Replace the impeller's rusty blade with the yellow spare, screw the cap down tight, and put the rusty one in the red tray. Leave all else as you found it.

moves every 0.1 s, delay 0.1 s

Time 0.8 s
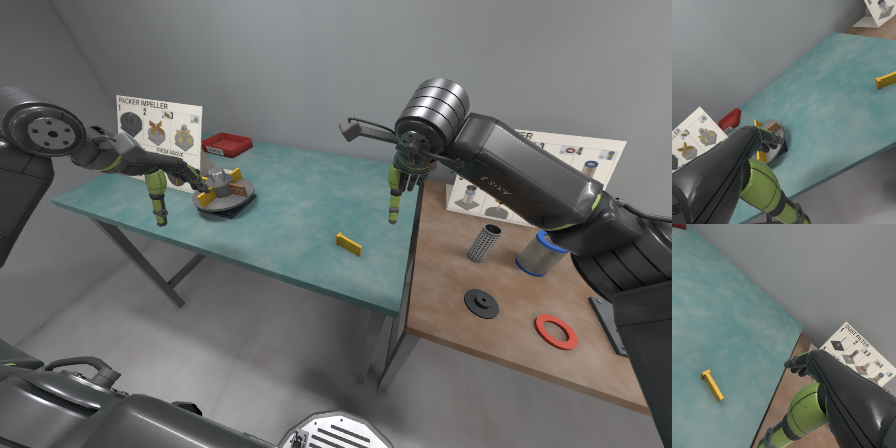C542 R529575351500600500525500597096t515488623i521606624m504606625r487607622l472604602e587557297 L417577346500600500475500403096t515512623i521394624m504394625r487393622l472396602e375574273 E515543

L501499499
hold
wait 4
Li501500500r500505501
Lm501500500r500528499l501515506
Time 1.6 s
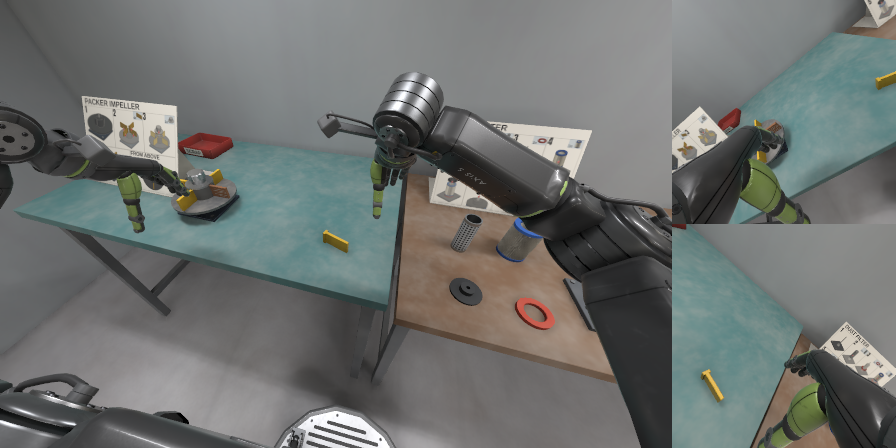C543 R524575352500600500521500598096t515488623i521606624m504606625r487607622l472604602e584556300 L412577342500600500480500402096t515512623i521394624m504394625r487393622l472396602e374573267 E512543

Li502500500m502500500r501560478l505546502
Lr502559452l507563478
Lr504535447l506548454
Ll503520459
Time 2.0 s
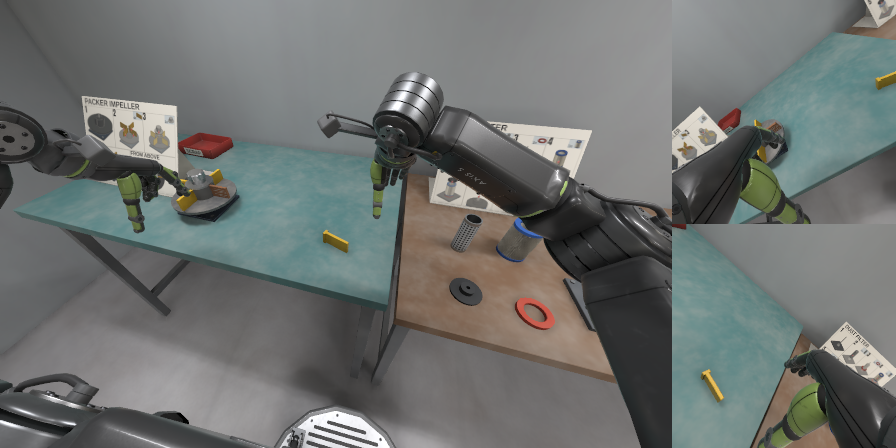C543 R524575352500600500521500598096t515488623i521606624m504606625r487607622l472604602e584556300 L412577342500600500480500402096t515512623i523395624m506394625r490458588l477453595e374573267 E512543

Lr500500488l501501477
Lr500500497l501500495
Ll501500498
Ri501500500r500495501 Ll501500498
Rm501500500r500472499l501485506 Ll500500499
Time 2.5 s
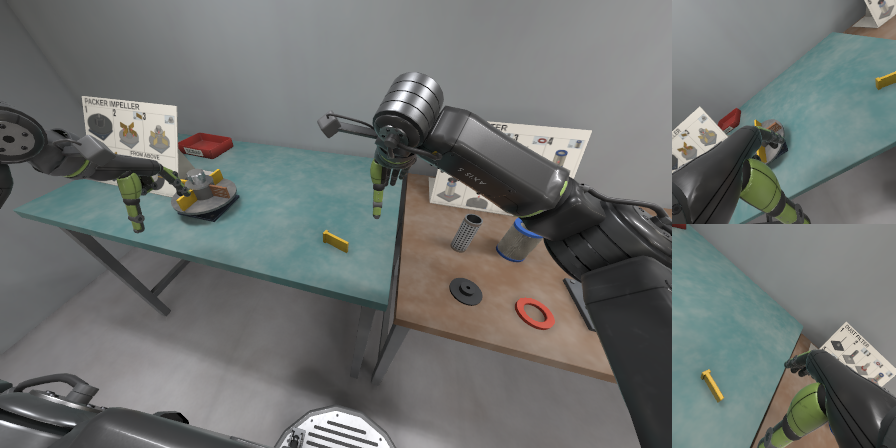C543 R524575352500600500521500598096t515488623i521606624m504606625r487607622l472604602e584556300 L412577342500600500480500402096t515512623i523394624m506394625r490460566l479462562e374573267 E512543

Ri502500500m502500500r501440477l505454502 Ll500499499
Rr502441452l507437478 Ll500499499
Rr505466447l506452454
Rr503492468l504481457
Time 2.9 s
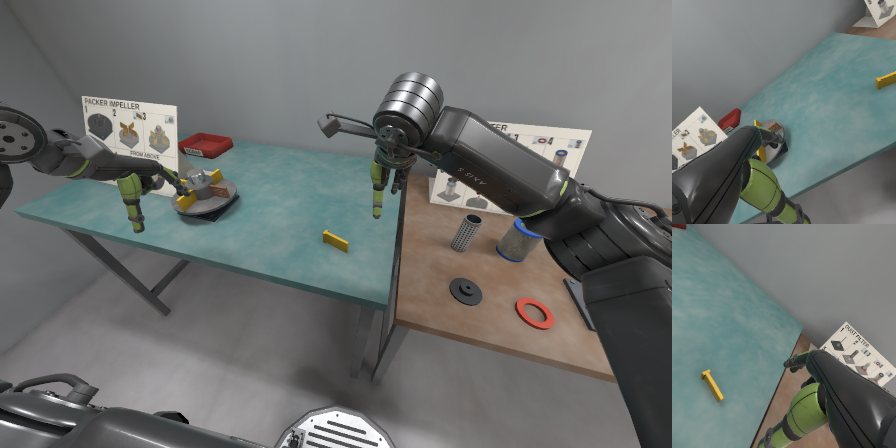C543 R524575352500600500521500598096t515488623i523605624m506606625r488548600l474558604e584556300 L412577342500600500480500402096t515512623i523394624m506394625r490460566l479461560e374573267 E512543

Rr500499492l500500479
Rr500500498l501500496
R505499498t500509501i501488501m500491500r499500497l501500497 L506499499500503500500t500497501i500504501m500501500
R516500495500498500500t500512501i501485501m500488500e518491492 L518499501500509500500t500485504i500510503m500508501r500499498l500500498
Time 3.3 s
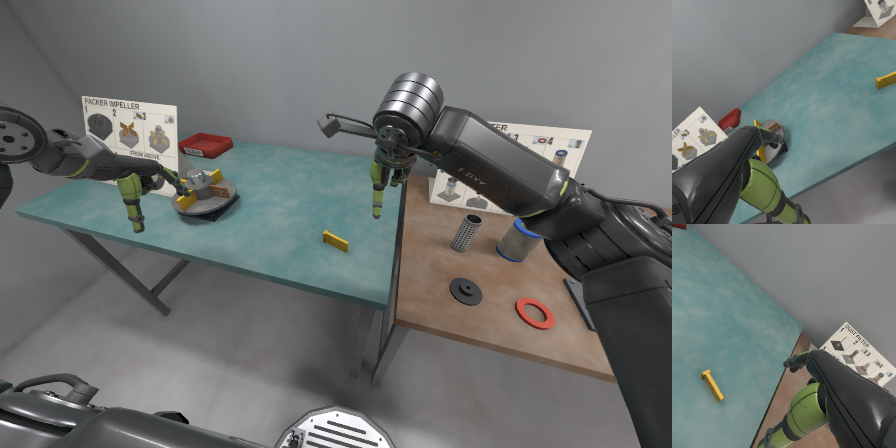C543 R524575352500600500521500598096t515488623i523606624m506606625r490539569l478539562e584556300 L412577342500600500480500402096t515512623i523394624m506394625r490460566l479461560e374573267 E512543

R530501492500496500500t500513501i500487500m500488500e533488484 L532499504500517500500t500493501i501507501m500508500r500499500l501500500
R542501489500494500500t500512500i500489500m500488500 L547498507501526500500t500495500i501505500m500504500l500500501
R546503488500494500500t500513500i500488500m500488500 L556499508501531500500t500494499i500508499m500510500r500500501l500500501
R538502490500495501500t500512500i500487500m500488500 L560499508501534500500t500495500i500504500m500501500e514414511
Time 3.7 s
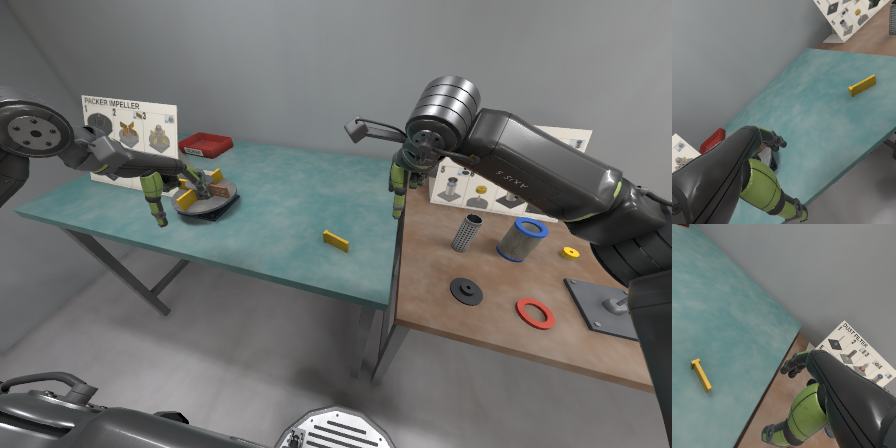C543 R535575349500600500515500599073t515502624i524589625m506592625r490540566l479539560e597554294 L425578344500600500456500410086t515503625i524404626m506401626r490459566l479461559e373560268 E512543

R526501492500497501500t500512500i500488500m500488500 L562500509501535499500t500487501i499504501m500508500r500500499l500500498e526432528
R512500496500498500500t500511500i500495500m501488500 L564501511500535499500t500497500i500503500r500501500l501500500e533453541
Ri500495500m501495500 L563501511500535499500t500499499i500502499e537470547
Rt500502500m500495500 L563501509501535498500t500502499i500500499m500503500r500500501l500500501e539483549
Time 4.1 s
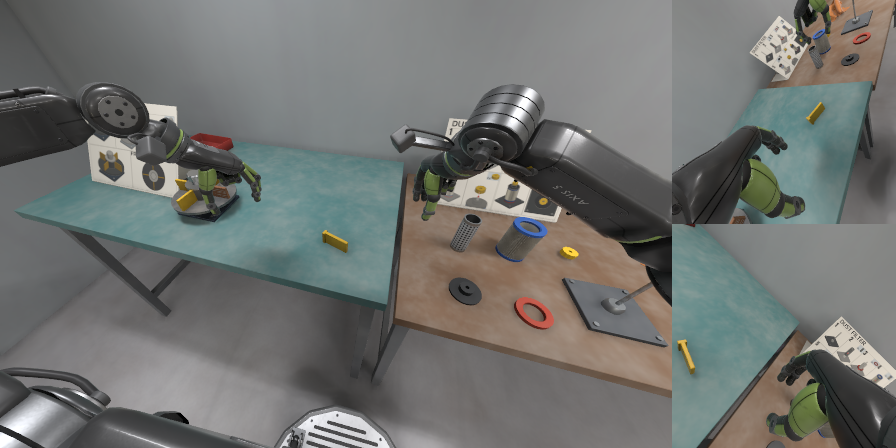C542 R546576346500600500510500600043t515517624i524574625m506576625r490540566l479539560e607556288 L450578349498600499418498443069t515493625i523409626m506408626r490460565l479461559e382529279 E512543

Rt500499500i500499500m500499500 L558501507501532498500t500498500i500499500m500503500
R501498498t501510498i499494499m500493498r500501499l500500499 L546500504500525498500t501480499i500509500m500511498r500499498l500500498
Rt500502500i500499500m500499500r500501500l500501500 L531499502500517498500t500497500i500502500m500501499r500500499l501500500
Rt501512498i499494499m500494499r500500499l500500499 L515499500501508499500t500505500m500498500r500500501
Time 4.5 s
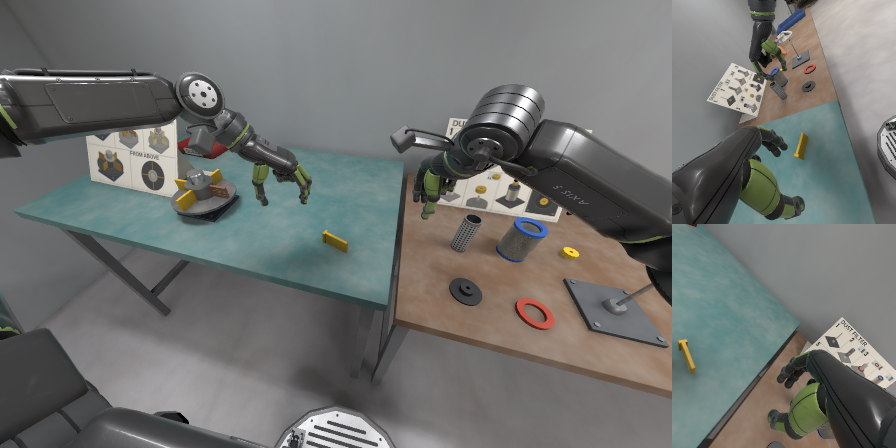C543 R546577346500600500510500600031t515524624i523570625m507570624r490540565l479539559e606556287 L474579352499600499401499487055t516485625i523414626m506417625r490460565l479461559e400524299 E512543

Rt499496501i500503501m500502501r500500501l500500501 L505499499501503499500r500500501l500500501
hold
Rt499494501
L500499499
